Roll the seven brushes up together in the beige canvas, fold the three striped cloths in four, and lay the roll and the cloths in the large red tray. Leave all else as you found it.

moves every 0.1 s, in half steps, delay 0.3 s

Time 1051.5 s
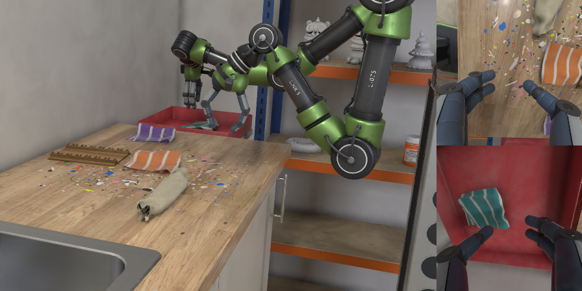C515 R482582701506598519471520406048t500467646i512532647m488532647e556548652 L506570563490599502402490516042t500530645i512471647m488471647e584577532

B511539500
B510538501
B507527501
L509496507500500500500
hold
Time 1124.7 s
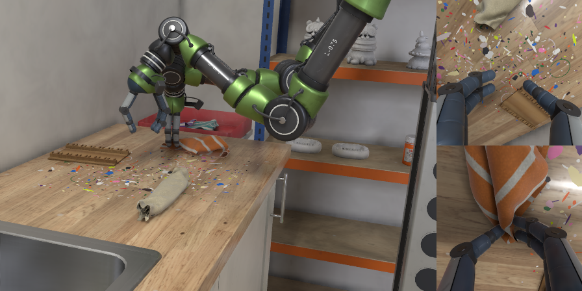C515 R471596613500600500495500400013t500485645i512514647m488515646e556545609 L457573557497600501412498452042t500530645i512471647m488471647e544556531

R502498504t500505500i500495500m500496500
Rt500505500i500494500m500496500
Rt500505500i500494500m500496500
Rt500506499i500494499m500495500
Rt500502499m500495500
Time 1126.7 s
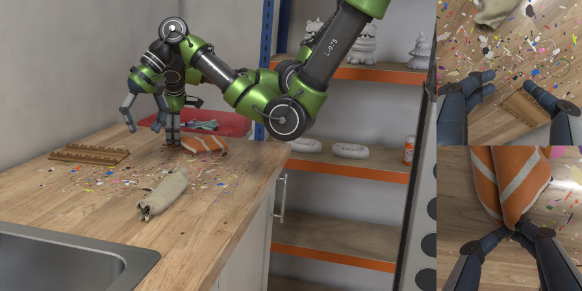C515 R471595614500600500495500400000t500494647i512505648m488506647e556546610 L457573557497600501412498452042t500530645i512471647m488471647e544556531

R505468508500492500500
R507466514500486500500
R507464522500482500500
R510464529500478500500
R512468535500476500500
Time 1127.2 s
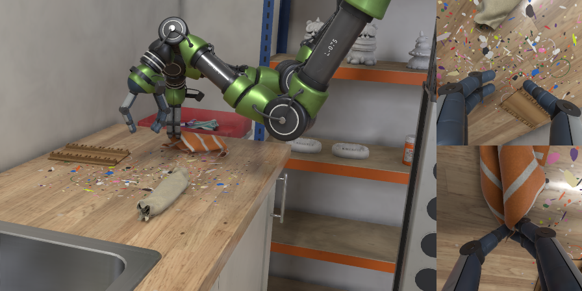C515 R471590615500600500498500400000t500494647i512505648m488506647e556546610 L457573557497600501412498452042t500530645i512471647m488471647e544556531

R513472537500476500500
R511478537500476500500
R511484537502476500500
R510488535502476500500
R512490533502478500500
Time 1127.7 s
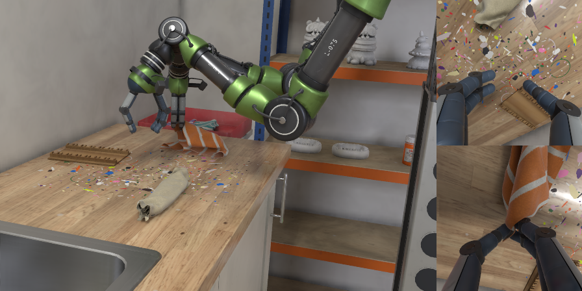C515 R473583621500600500514500401000t500494647i512505648m488506647e559548613 L457573557497600501412498452042t500530645i512471647m488471647e544556531

R510490533500478500500
R510492535500478500500
R510492535500476502500
R510494535500476502500
R510494533500478500500
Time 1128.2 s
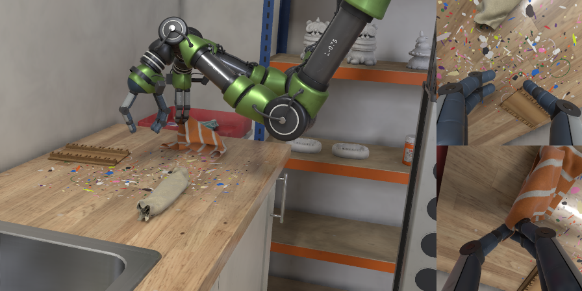C515 R475581627500600501528500404000t500494647i512505648m488506647e562550616 L457573557497600501412498452042t500530645i512471647m488471647e544556531

R510494529500480500500
R508496528500482500500 L502498500
R508498524500484500500
R507498522500486500500
R507498518500488500500
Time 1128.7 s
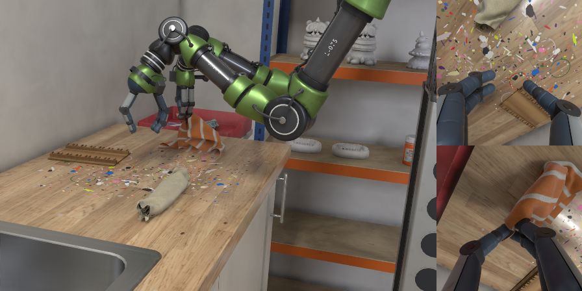C515 R476580635500600500545500410000t500494647i512505648m488506647e566553619 L457573557497600501412498452042t500530645i512471647m488471647e544556531

R507498516500490500500
R505498512500492502500
L502498500
hold
hold
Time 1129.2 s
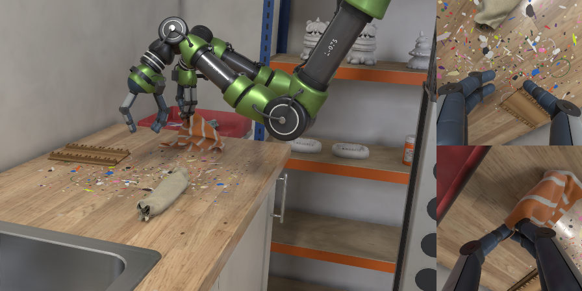C515 R477580639500600500552500415000t500494647i512505648m488506647e568554621 L457573557497600501412498452042t500530645i512471647m488471647e544556531

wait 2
R504498502 L503500508
R504500506 L503500514
R507500510500498500500 L504502524500502500500
R509500513 L504504532500504500500
R511502515500496500500 L505508542500506500500
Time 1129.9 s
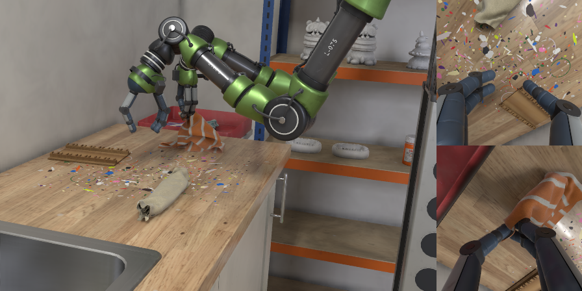C515 R477580640500600500554500416000t500494647i512505648m488506647e568554621 L457573557497600501412498452042t500530645i512471647m488471647e544556531

R513504517 L505510550500508500500
R513506521500496500500 L506512556500508500500
R516506523500496500500 L506514560500508500500
R516506525500496500500 L506514564500510500500
R516508525500496500500 L506516566500510500500
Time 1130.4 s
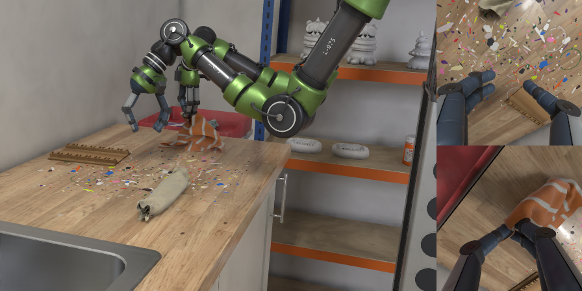C515 R479581643500600500556500417000t500494647i512505648m488506647e570555622 L457574565497600501410498456042t500530645i512471647m488471647e543555533

R516510525500494500500 L506518566500510500500
R518512523 L506520566500510502500
R518512523500494500500 L506522564500510502500
R515514521 L508522562500510500500
R515514521500496500500 L508522556500508500500
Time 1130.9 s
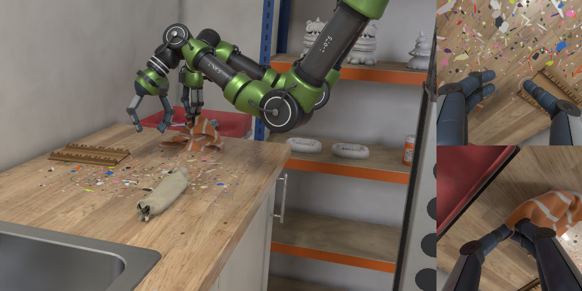C515 R482583648500600500558500418000t500494647i512505648m488506647e573556624 L458578577498600501408498461042t500530645i512471647m488471647e543554538

R513514517500496500500 L507520550500508500500
R511512515500496500500 L507518540
R511510511 L506514534502506500500
R509508509 L506512524
R508506505500498500500 L505508518502504500500
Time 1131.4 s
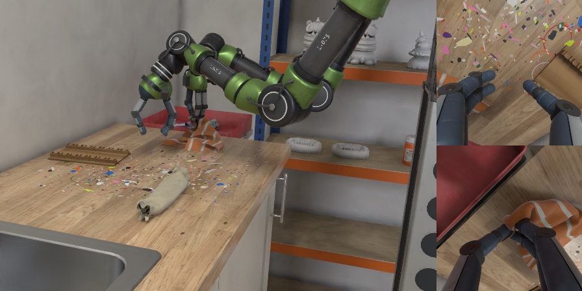C515 R485586652500600500561500421000t500494647i512505648m488506647e576558625 L459583591497600500405498468042t500530645i512471647m488471647e542552543

L503504510
hold
hold
hold
hold
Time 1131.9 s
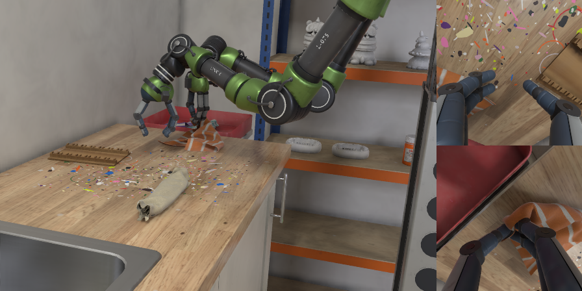C515 R486588654500600500562500421000t500494647i512505648m488506647e578558625 L460585595498600501405498470042t500530645i512471647m488471647e542551545

hold
hold
R500498498
hold
hold
R502498498
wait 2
R502498498498500502500 L502498506
R502498498496500502500 L501500516500498500500
R502498500492500503500 L502500528500496500500
R502498500490500503500 L501500538500492500500
R502498502486500505500 L501502546498492498500
R502498502484500505500 L504504554498490498500
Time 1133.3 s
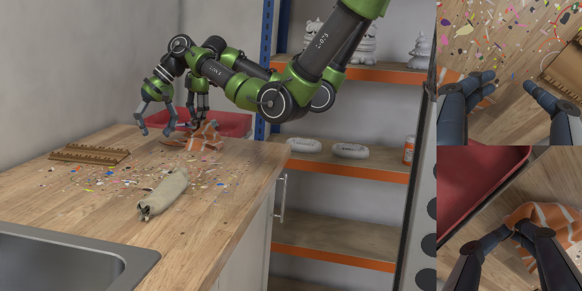C515 R486588654499600498562499422000t500494647i512505648m488506647e578558625 L460585597498600501405498470042t500530645i512471647m488471647e542551546

R502498502482500505500 L504506560500488498500
R502498500480500507500 L506510564500488498500
R502498500482500507500 L506512566500490498500
R504498500482500505500 L506516564500492498500
R504498500486500505500 L506524554
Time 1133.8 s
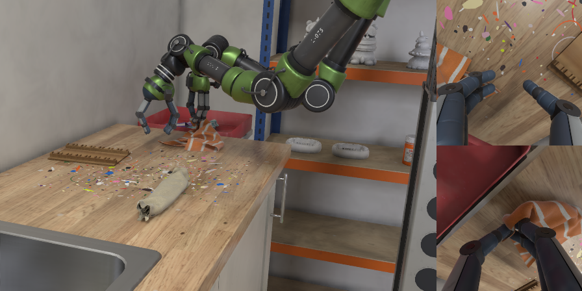C515 R486588654497599488562493422000t500494647i512505648m488506647e578558627 L460586607499600500407499463042t500530645i512471647m488471647e538546553

R502498500488500503500 L507532542
L506538526
L505538512
L502534502
L502528498
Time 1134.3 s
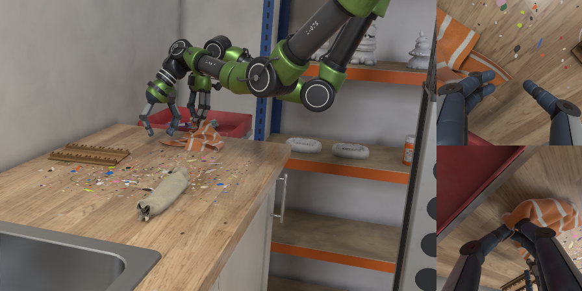C515 R486588654493597477562486423000t500494647i512505648m488506647e579558629 L461591619500600500409500459042t500530645i512471647m488471647e535538562

L502522498
L502514498
hold
hold
hold
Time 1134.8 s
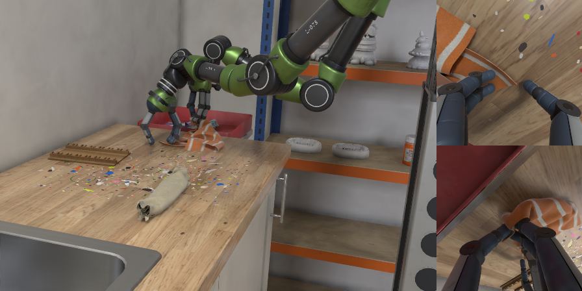C515 R486588654493597476562486423000t500494647i512505648m488506647e579558629 L461598620500600500409500459042t500530645i512471647m488471647e535538563

L502500498t500496500i500504500m500504500
Lt500495500i500505500m500505500
L504500498i500505500m500505500
L506500498t500495500i500505500m500505500
L506500500t500496500i500505500m500505500
L506500500t500496500i500505500m500505500
Lt500496500i500505500m500505500
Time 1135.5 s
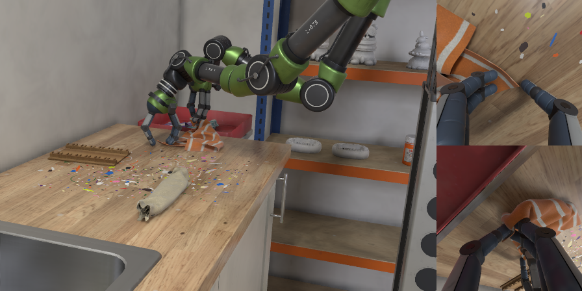C515 R486588654493597476562486423000t500494647i512505648m488506647e579558629 L461599621500600500409500459034t500526645i512475647m488475647e535537563

L504500498t500496500i500505500m500505500
L506500498t500496500i500505500m500505500
L506500500t500496500i500504500m500505500
L506500500t500496500i500504500m500504500
Lt500496500i500504500m500504500
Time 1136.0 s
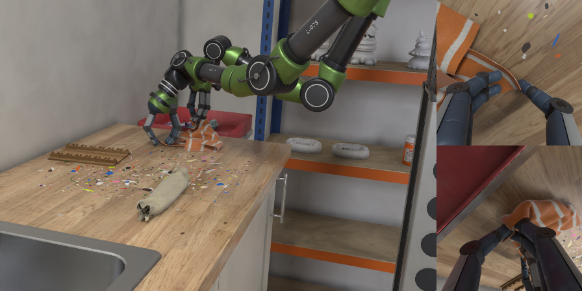C515 R486588654493597476562486423000t500494647i512505648m488506647e579558629 L462599621500600500409500459022t500520645i512481646m488481646e535538563

L504500500t500496500i500504500m500504500
L506500500t500496500i500504500m500504500
Lt500496500i500504500m500504500
L506500500t500496500i500504500m500504500
Lt500496500i500504500m500504500
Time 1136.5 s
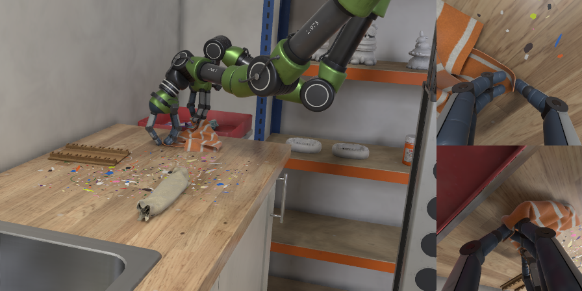C515 R486588654493597476562486423000t500494647i512505648m488506647e579558629 L463599621500600500409500459009t500514645i512488646m488488646e536538563

L506500498t500495500i500504500m500504500
L504500498t500495500i500504500m500504500
Lt500495500i500504500m500504500
Lt500494500i500505500m500505500
Lt500498499i500505500m500506500
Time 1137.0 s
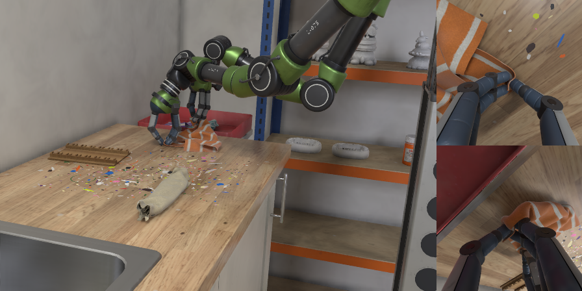C515 R486588654493597476562486423000t500494647i512505648m488506647e579558629 L463599622500600500409500459000t500508645i512493646m488493646e536538563

Lt500496498i500502499m500502499
Lt500492497i500505498m500505498
Rt500511495i500490496m500493497 L502500496t500488495i500507496m500507496
L502496496t500488495i500508497
R502496498 L502490496
R502494498 L502484496
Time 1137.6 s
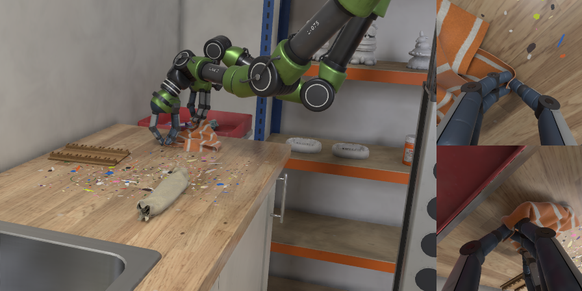C515 R486588654493597476562486423000t500494647i512505648m488506647e579558629 L464598622500600500409500459000t500507647i512495647m488495647e536538563

R502492498 L502480494
R502490498500500502500 L499474492502502500500
R500488498 L499472488
R498486496 L499468484504504502500m500507497
R496482496500500502500 L497466480504504502500
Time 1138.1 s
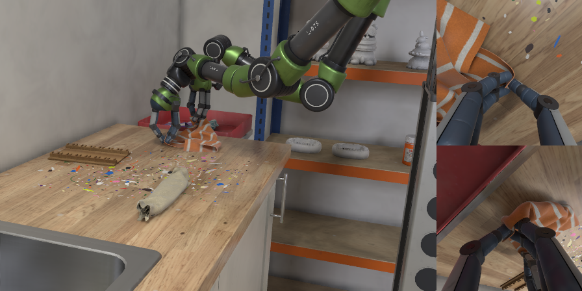C515 R486587654493597476562486423000t500494647i512505648m488506647e579558629 L464596621500600500409500459000t500506646i512495647m488496647e537539563

R496478496 L496462476504506502500
R496476496502500504500 L496460472504506502500
R496474494504498504500 L496456468504506502500
R493470490504496504500 L496454466504508502500
R491466487504496504500 L495452462506508502500
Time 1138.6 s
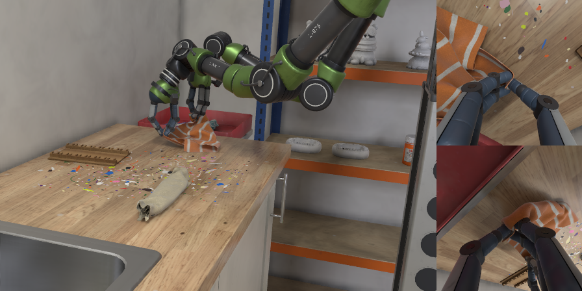C515 R485584654492597476563487423000t500494647i512505648m488506647e578558629 L463590619499600502408500462000t500505646i512495647m488496647e538541560

R489464483504494504500 L495450460506508504500
R489462481506494504500 L495448458506508504500
R488460477506494504500 L497450456504510504500
R490460475504496504500 L495448456504510504500
R490458473504496504500 L497450456504510504500
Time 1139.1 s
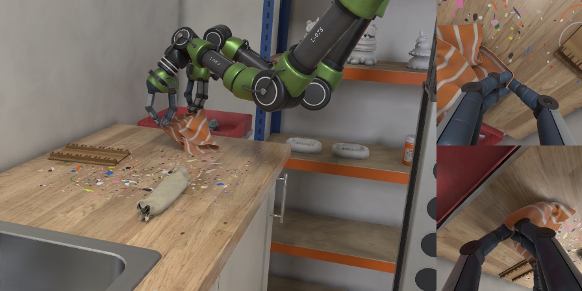C515 R483578652489597479565491425000t500494647i512505648m488506647e577557629 L461580611498600507406500467000t500505646i512495647m488496647e539545554

R490456473504496504500 L497448458506508504500
R488454473506494504500 L497448458504508504500
R488452475506494504500 L497446460504508504500
R490452475506496506500 L495446462502508504500
R490452477506496504500 L495444462502506504500
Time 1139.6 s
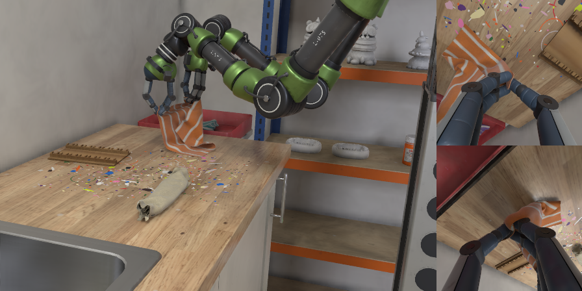C515 R480569647488598482568495427000t500494647i512505648m488506647e573556628 L460570603496599511404499473000t500505646i512495647m488496647e540548549

R490448477506498504500 L498444464502506504500
R490446477506498504500 L496444464502504506500
R490446475506498504500 L498444466502504506500
R490444475506496504500 L498444466502504506500
R490444475506496504500 L498442466500506504500
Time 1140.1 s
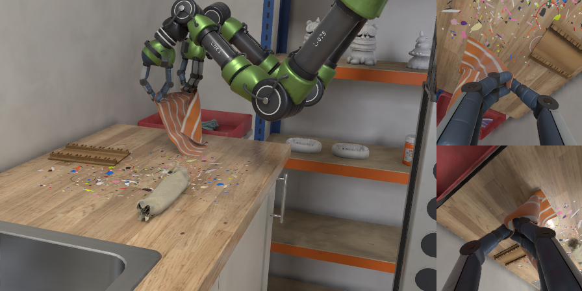C515 R478559642485598486570500428000t500494647i512505648m488506647e569554626 L459559595493599513402496478000t500505646i512495647m488496647e539549546

R492444476504496504500 L498444468500506504500
R493446478504498504500 L498446472500504504500
R493450478504498504500 L498452474502504504500
R493452480504498504500 L498456476502504504500
R495456482504498504500 L499460478500504504500
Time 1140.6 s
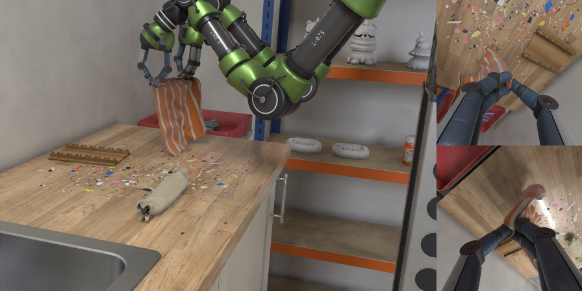C515 R475548637483598490571505430000t500494647i512505648m488506647e563551624 L458547589490598515402493482000t500505646i512495647m488496647e536548545

R495460484504498502500 L499462482500502504500
R497464486504498502500 L499466484500502504500
R497470488 L499470486
R497472490 L501476488500502502500
R499476490502500502500 L501480490500502502500
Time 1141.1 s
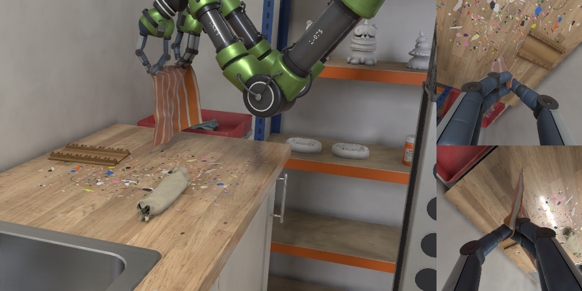C515 R473539634481598492572509431000t500494646i512505648m488506647e558548622 L458539585488598516402491484000t500505646i512495647m488496647e533547545

R499480492 L501482490
R502486494 L501486492
hold
hold
R502498500
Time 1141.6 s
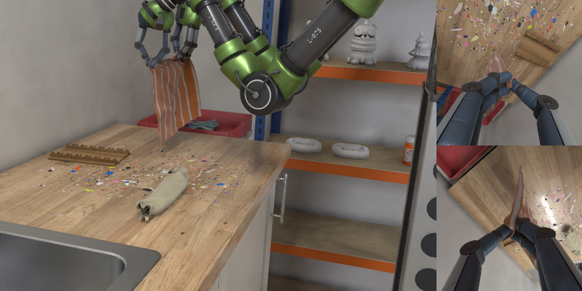C515 R472534632480598493572510432000t500494646i512505648m488506647e555546621 L457534583487598517402489485000t500505646i512495647m488496647e531546545

hold
hold
hold
hold
hold
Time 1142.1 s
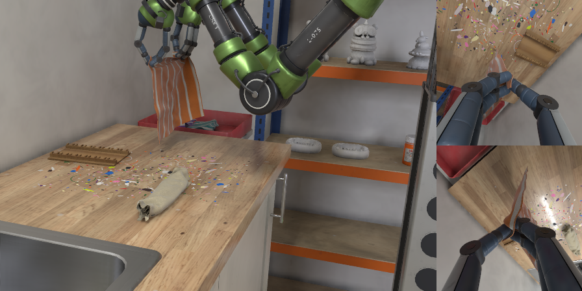C515 R472534631480598493572511432000t500494646i512505648m488506647e555545621 L457534583487598517402489485000t500505646i512495647m488496647e531545545

hold
hold
hold
hold
hold
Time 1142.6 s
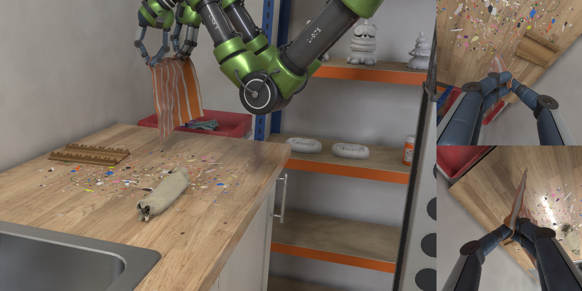C515 R472534631480598493572511432000t500494646i512505648m488506647e555545621 L457534583487598517402489485000t500505646i512495647m488496647e531545545

hold
hold
hold
hold
hold
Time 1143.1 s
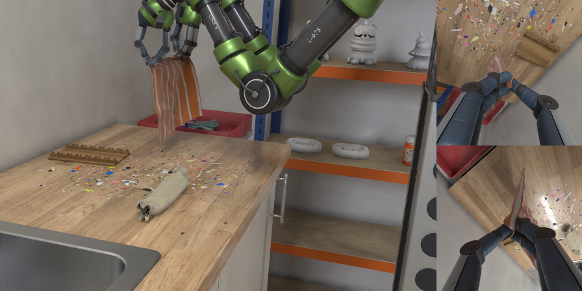C515 R472534631480598493572511432000t500494646i512505648m488506647e555545621 L457534583487598517402489485000t500505646i512495647m488496647e531545545

hold
hold
hold
hold
hold
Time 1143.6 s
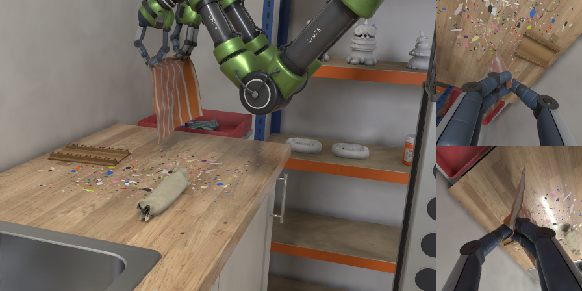C515 R472534631480598493572511432000t500494646i512505648m488506647e555545621 L457534583487598517402489485000t500505646i512495647m488496647e531545545

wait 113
R498498502 L498498502
R494498506500498500500 L494498504
R489498511498498502500 L489498509
R483498515 L485498511
R479500519496500502500 L479498515
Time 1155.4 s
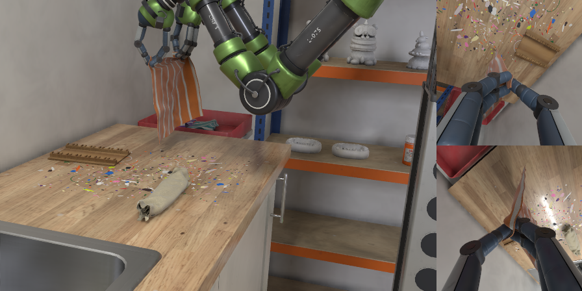C515 R472534632480598493572511432000t500494646i512505648m488506647e554545621 L457534583487598517402489485000t500505646i512495647m488496647e531545545

R473500522494500502500 L473500520
R468502526492498505500 L470500524500500502500
R464502530490498505500 L466500526
R460506535488498505500 L464500528
R460508537488498505500 L462500533
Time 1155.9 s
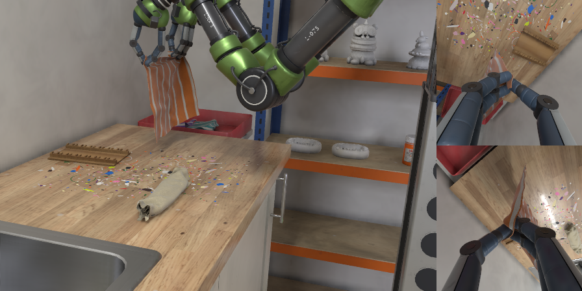C515 R468534634479597491573510432000t500494646i512505648m488506647e553544623 L453534585487598517402489485000t500505646i512495647m488496647e529543546

R462514539486496507500 L464504534502500502500
R469520540485496509500 L468506534502500504500
R479528540483496509500 L480514531
R492536537481498509500 L494520528500500504500
R508544528485498509500 L509530519500500504500
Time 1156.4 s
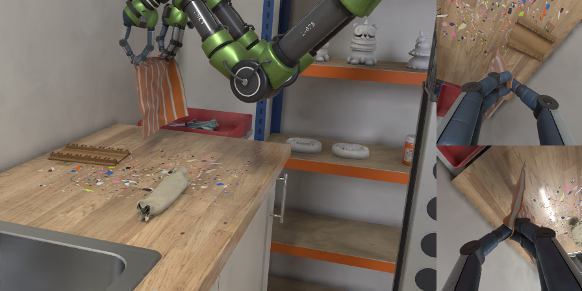C515 R461535640477596484574507433000t500494646i512505648m488506647e550541629 L446534591487598517402489485000t500505646i512495647m488496647e525539549

R519548517491498509500 L521538513500500504500
R526548506 L530544502502502506500
R532546498498498506500 L534544494502502506500
R538540491500500506500 L539542487503502508500
R543534487500500506500 L543536485503502508500
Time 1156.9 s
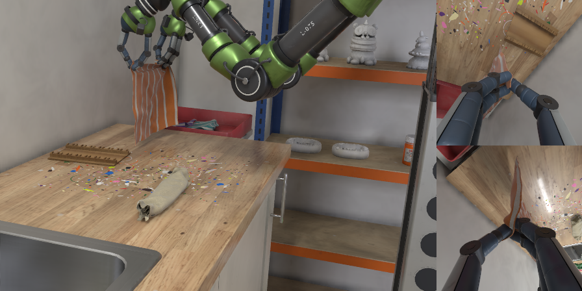C515 R457543647472592472575503434000t500494646i512505648m488506647e555544634 L443539597485597517402487485000t500505646i512495647m488496647e527539551

R545530485500500506500 L549534485501502508500
R549528485502500506500 L551530485501502508500
R549526485502500506500 L551530485501504508500
R547526485502500506500 L547528483503502508500
R533518488 L533520486
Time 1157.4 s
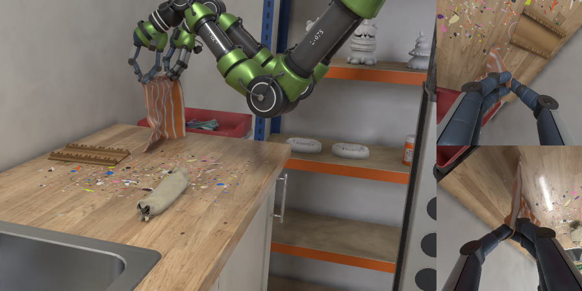C515 R465552646468590471575506434000t500494646i512505648m488506647e565551632 L451548596480596519403482486000t500505646i512495647m488496647e536548546

hold
hold
R502500500
hold
hold
